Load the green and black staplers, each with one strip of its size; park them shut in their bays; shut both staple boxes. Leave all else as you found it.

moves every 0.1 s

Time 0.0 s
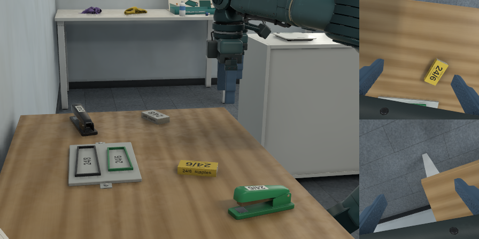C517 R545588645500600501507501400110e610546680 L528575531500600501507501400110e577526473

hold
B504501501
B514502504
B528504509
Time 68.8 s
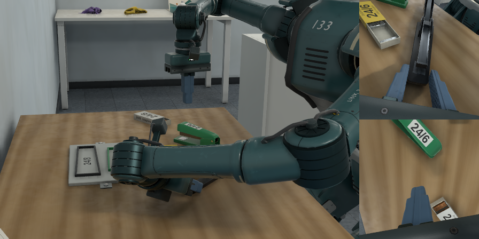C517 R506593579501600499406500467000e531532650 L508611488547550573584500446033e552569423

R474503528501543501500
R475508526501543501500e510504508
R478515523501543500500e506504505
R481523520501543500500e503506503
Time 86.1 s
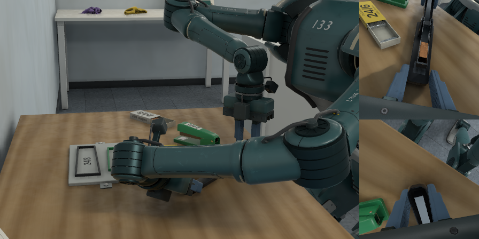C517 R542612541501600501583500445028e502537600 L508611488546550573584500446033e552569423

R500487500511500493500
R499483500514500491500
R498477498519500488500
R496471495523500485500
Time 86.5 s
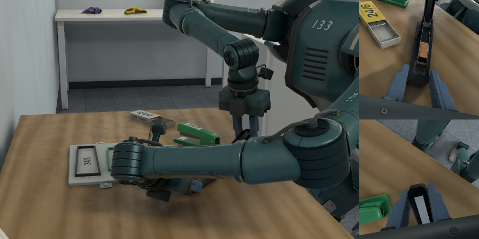C517 R542605541515596522584500445028e502534594 L508611488546550573584500446033e552569423

R494466491523500485500
R491465486519500487500e503492468
R487467481508500494500e505486476
R485471476497500502500
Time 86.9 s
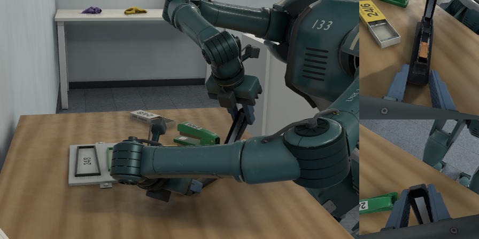C517 R539590535531583546583500445028e503531581 L508611488547550573584499446033e552568423

R483476473491500505500
R480480471490500506500
R479485469491500506500
R479490468491501506500
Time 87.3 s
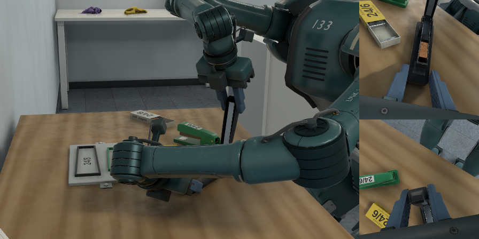C517 R531581524524590537584500445028e505526577 L508611488547550573584499446033e552569423

R478496467491501505500
R477501466490500506500
R478507467490500506506e504499485
R479511467490501506500e503503486
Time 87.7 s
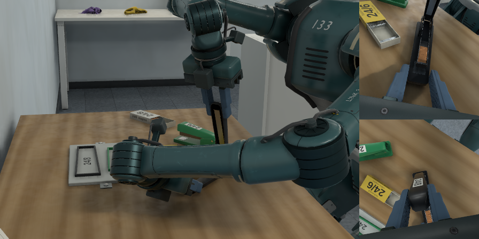C517 R522582510517595525584500445028e507526570 L508611488547550573584500446033e552569423

R480516470491501506500e502507487
R481521471491500506500
R483526474491500506500
R485529477490500506500
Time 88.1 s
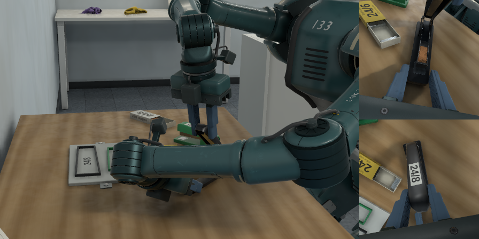C517 R514590498509599514583500445028e507530565 L508611488546551573584500446033e552569423

R488531482491500506500
R491530487492500505500
R495524491493500504500 L501500501501501500500
R496518495495500503500
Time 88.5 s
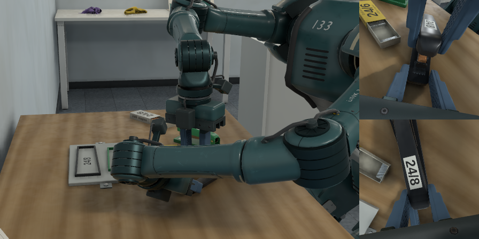C517 R510602492502600503583500445028e507536564 L508611488546551573584500446033e552569423

R498511497497500502500
R499508498498500501500
R499505499
R500503500
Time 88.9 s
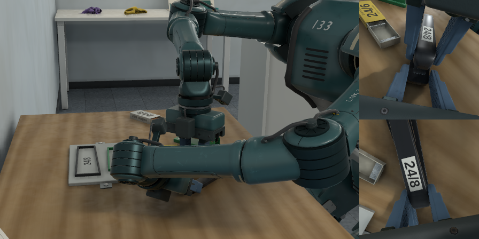C517 R510606491500600501583500444028e506538564 L508611488547551573584500446033e552569423

R500501500
hold
hold
R500500500499499500490 L500499500501500500519
hold
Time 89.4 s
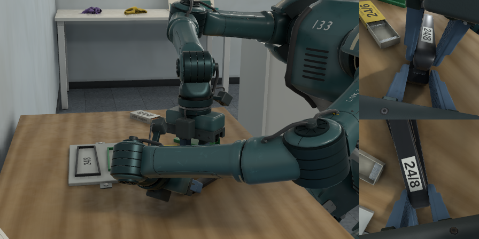C517 R510607491500600500583500445028e506538565 L508611488547550573584500446036e552569423

L500500500
R500501500500500500500
hold
hold
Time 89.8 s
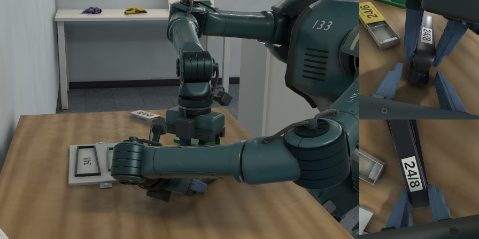C517 R510607491500600500583500445027e506538565 L508611488547550573584501446052e552569423

L497498495
L492493487
R499494501500502500500 L488483482
R497483502500506500500 L487473481
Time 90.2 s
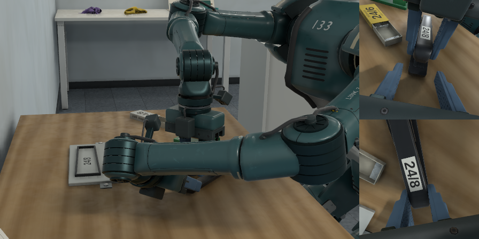C517 R509605491500600500582500443027e506538565 L505606483546550573584501446052e551567423

R490469505500516499500 L490468486
R482460510501531499500 L496470493
R475462515501541498500 L499479498
R469470518501544498500e499482517 L500490500
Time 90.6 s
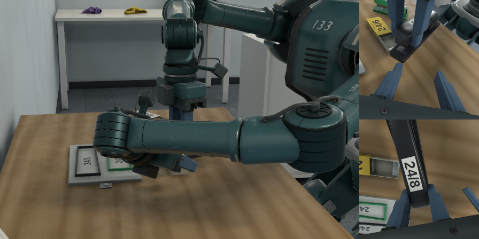C517 R501590496502600500547499412027e506530570 L503595480546550573584501446052e550562422

R462481521501544498500e499486518
R458491524501544498500
R455497526500544499500
R453499527500545499500
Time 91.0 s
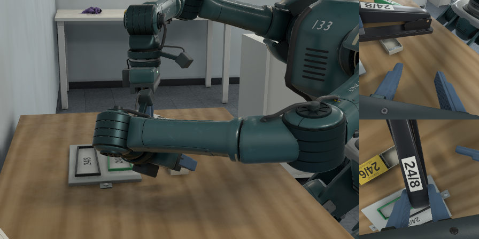C517 R483586506503600498484498401027e505527578 L503595480547550573584501446052e550562422

R453499526500545498500
R454500526500544498500
R454501526500543499500
R454502526500544499500
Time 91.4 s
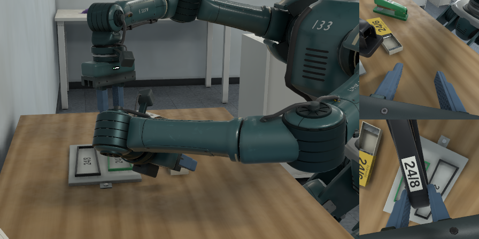C517 R463587517503600496427499431027e504529582 L503595480547550573584501446052e550562422

R459508522499543499500
R465518519499541499500
R476525513499532500500
R487525507499519500500
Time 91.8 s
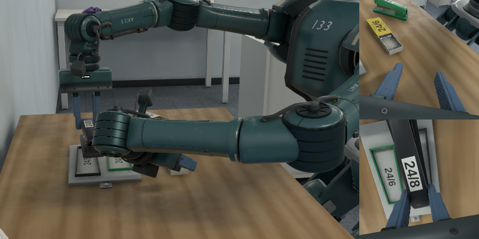C517 R450595525501600493402499478027e503534582 L503595480547550573584501446052e550562422

R496517502500507500500
R499508500500502500500
hold
hold
hold
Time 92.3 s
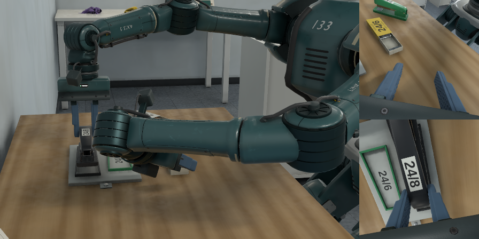C517 R450598525500600494402499482027e502537581 L503595480547550573584501446052e550562422

R500505499
R500510499501499501500
R500512499
R500510501501500500500
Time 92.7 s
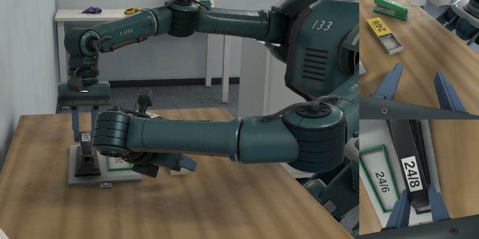C517 R450602525500600495402499481027e502538581 L503595480547550573584501446052e550562422

R499506507
R498502512
R496500516501500501500
R496500518
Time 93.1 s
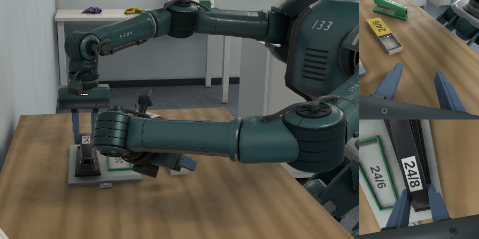C517 R449604529499600496402499481027e502539584 L503595480547550573584501446052e550562422

R497499516e499495511
R498499513
R499500506501500500500
R499501501503500500500
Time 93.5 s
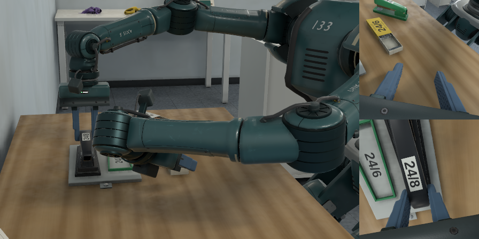C517 R448604534499600497402499481027e502537587 L503595480547550573584501446052e550562422

R499502500504500501500
R500502499504500501500
hold
hold
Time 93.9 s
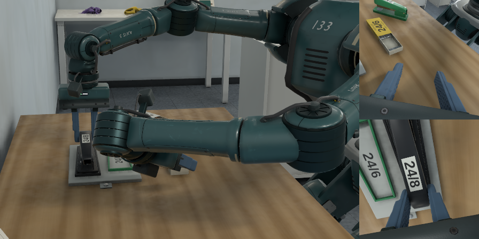C517 R448604534499600501402499481027e502537584 L503595480547550573584501446052e550562422

hold
R500502500501500501514
hold
R500501500501500500500
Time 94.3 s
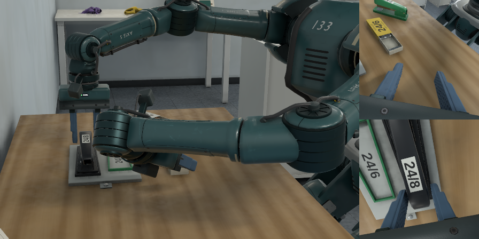C517 R448605534498600502402498481041e502538584 L503595480547550573584501446052e550562422

hold
R500494500
R500484500
R504471502500498500510
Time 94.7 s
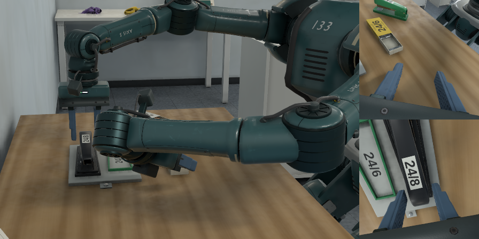C517 R448602533498600502402499481041e502536584 L503595480547550573584501446052e550562422

R511463505500493500500
R523463510500488500500
R538473515500484499500
R549486519500483499500
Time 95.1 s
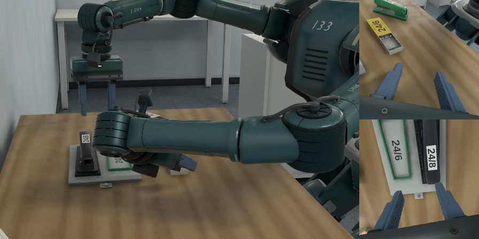C517 R457588537498600502406499466051e504526596 L503595480547550573584501446052e550562422

R553495521499482499500e512483548
R554499522499482499500e513488544
R555500523500482499500
R555501522500483499500
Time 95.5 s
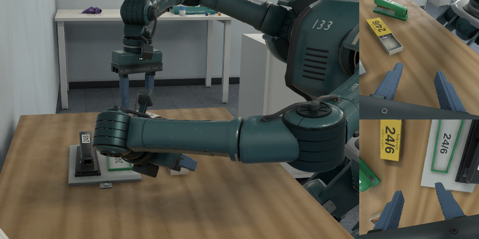C517 R480586546498600501418498443051e509521615 L503595480547550573584501446052e550562422

R555501522500483498500
R553504521500483498500
R550510520500482498500e513503526
R541516516500484499500e510504520
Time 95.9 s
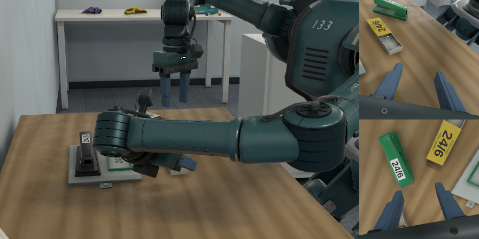C517 R502588555499600500435499424051e515521628 L503595480547550573584501446052e550562422

R526519510500488499500
R513516505500493498500
R505509502
hold
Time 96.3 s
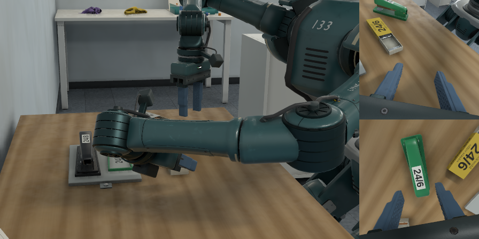C517 R509594558500600500444500417051e516524631 L503595480547550573584501446052e550562422

hold
hold
R495505502
R491511504500501500500
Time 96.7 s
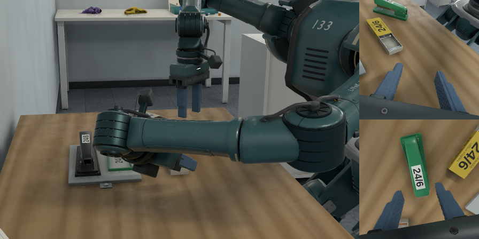C517 R508596559500600500444500417051e516524631 L503595480547550573584501446052e550562422

R490518505 L500500500
R492522504
R494521503
R498515501500500501463
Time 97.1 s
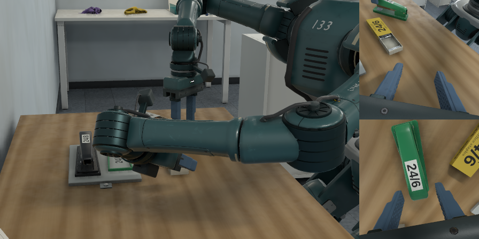C517 R505604560500600500444500417051e515529632 L503595480547550573584501446052e550562422

R500508500
R500504500
hold
hold
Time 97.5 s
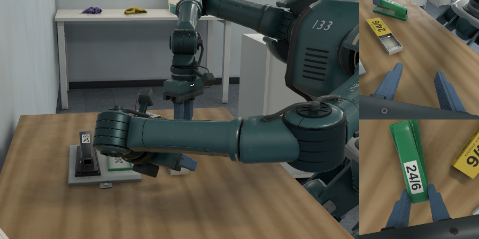C517 R505606560500600500444500417028e515530632 L503595480547550573584501446052e550562422

R499490499500502500500
R496478496500504499500
R489466489499509499500e501482493
R481460482499516499500
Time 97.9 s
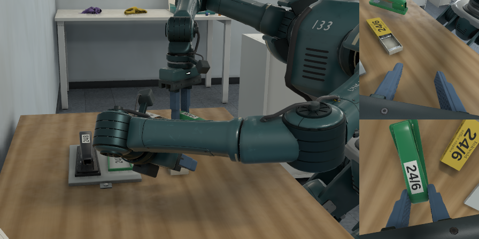C517 R502595557500600499436500424027e515526631 L503595480547550573584501446052e550562422

R471464473498520498500
R464476466498521498500 L500500501499501501540
R459488462498522498500 L501500506496504505540
R458496461498521499500 L502500513493508512540
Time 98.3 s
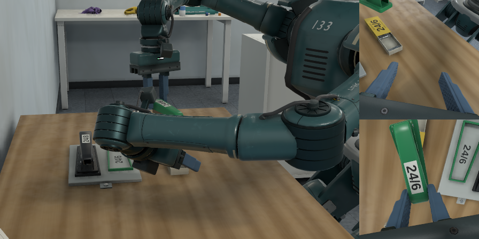C517 R486586543503600497415501447027e510522618 L503595482547555569582503443072e550562422

R457501461497521499500e486503457 L502499521489514519539e493484504
R458505461497521500500 L501499526487518524500e490481506
R465514468497519500500 L501499525487517524500e489481507
R473524476498516500500 L501499521489514520500e492486506
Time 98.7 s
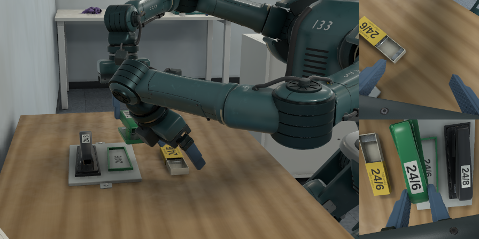C517 R470590528503600492404500474027e505525600 L504595492538580546563514424106e546555424

R484526486498511500500 L500498515492510514500
R493521494 L499499510495507510500
R498512499 L500499513494509512500
L500498518491512517500
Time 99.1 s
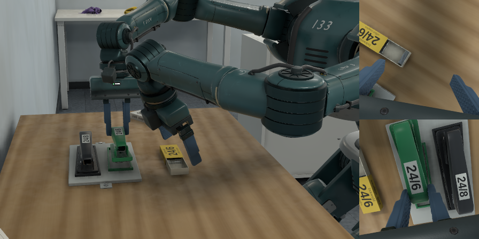C517 R467598526502600491402500480027e503530595 L504595498528590533549516414106e543551427

L499496524487516522500
L498495527486517525500
L498496524489515521500
L499497517492511515500
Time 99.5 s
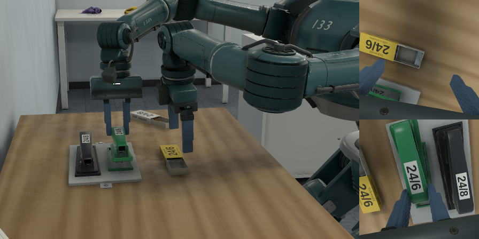C517 R468598526502600491402500480027e503530595 L503593508502599512523511403106e538544434

L499498508496506508500
hold
hold
R499505500500501500500
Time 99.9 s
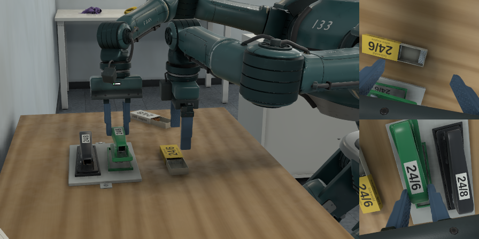C517 R467598526502600491402500480027e503530595 L503593509498600510520510402106e536543436

R499510500501501500500
R499511501
R499509502
R499506507501500501500
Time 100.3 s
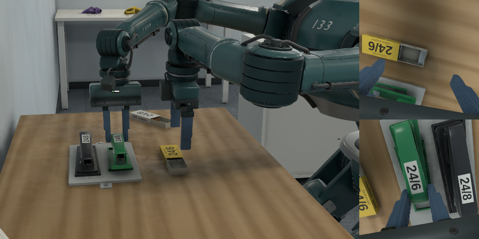C517 R467602526502600492402500481027e502532594 L503593509498600510520510402106e536543436

R498503512
R497500516501500500500
R496499517502500500500
R497500516
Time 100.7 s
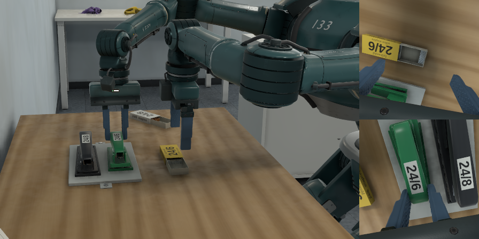C517 R466602533501600495402500481027e503531598 L503593509498600510520510402106e536543436

R498500512
R499501506502500500500
R500501502504500501500
R500502500506500501500
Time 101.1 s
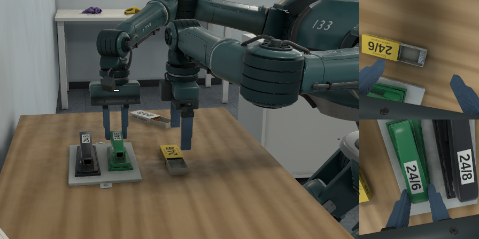C517 R465603535500600498402499481027e503531599 L503593509498599510520510402106e536543435

R500502500505500501500
hold
R500500501502500500500
hold
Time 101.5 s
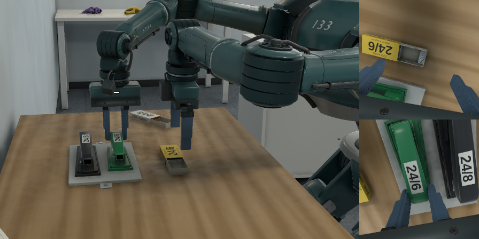C517 R465603534500600501402500481027e503531597 L503593509498600510520510402106e536543436

hold
R500501501501500500515
hold
hold
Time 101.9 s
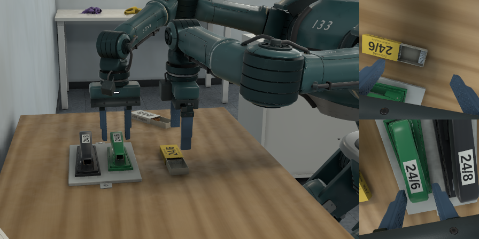C517 R465603535500600502402500481042e503531596 L503593509498600510520510402106e536543436

hold
R500499500 L500501501
R500491500 L499505505
R500481501 L498511510
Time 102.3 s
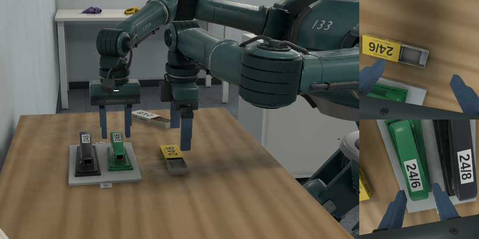C517 R465601535500600502402500481042e503530596 L503594510498600510520510402106e536543436

R498471508 L497517517
R497468515 L496519521
R496473518 L497517519
R497483516 L498513513
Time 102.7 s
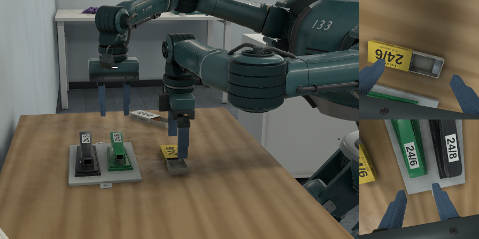C517 R464589541499600502402500481042e505525601 L502601518498600509520510402106e532547443

R498492510 L499507506
hold
hold
L500500500
L500501500
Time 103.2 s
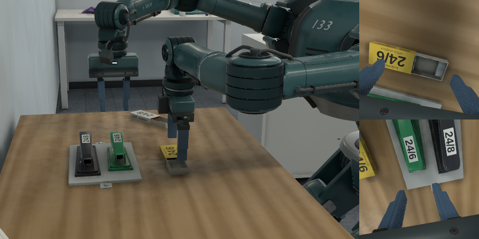C517 R464588542500600502402500481042e505524603 L501603519498600510520510402106e532548444

L499509500
L499517500
L499521500
L499518501
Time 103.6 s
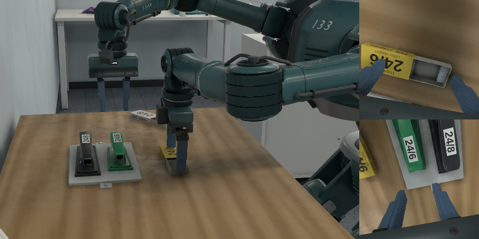C517 R464588542500600502402500481042e505524603 L501610519498600510520510402106e532551444

L500511503
L499503506500500500484
R500500500 L499501507
L499501507499500500473
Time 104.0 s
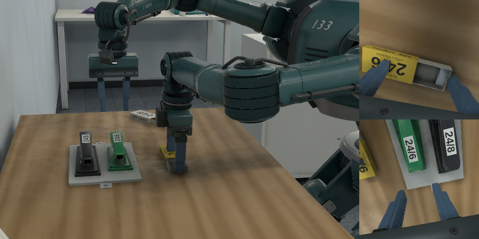C517 R464588542500600502402500481042e505524603 L501611522498599510520510403088e531552446

L499501507
L499501506499500500475
L499501506
L499502506499500500477
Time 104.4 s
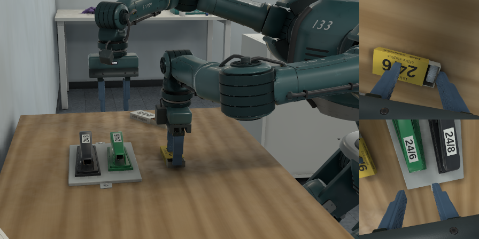C517 R464588542500600502402500481042e505524603 L500610525498599510520510403055e530552449

L498502506
L498502506499500499477
L499502506
L499502506
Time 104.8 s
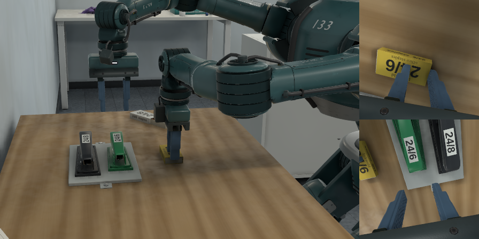C517 R464588542500600502402500481042e505524603 L499610527498600510520510403028e529552451

hold
hold
L500502501
hold
R499500501 L500501501500500500512
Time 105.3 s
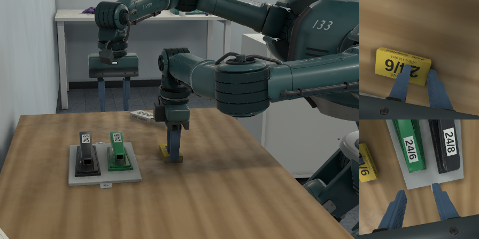C517 R464588542500600502402500481042e505524603 L499610528498600509520510402028e528552453

R494500508 L500494500
R487500517e502499507 L500486500500499500533e499488500
R479500527 L499480501499491500500
R474499532 L499482503499481499500
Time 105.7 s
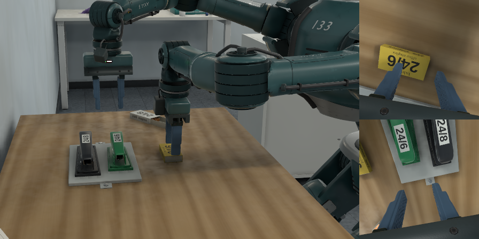C517 R459588549500600502402500481042e506524606 L499605528498600509525509404057e528548453

R477501529 L499490505499470498500
R484501521 L498496506499461498500
R492500511 L498499506499457498500
R497500504 L499500506499457498500
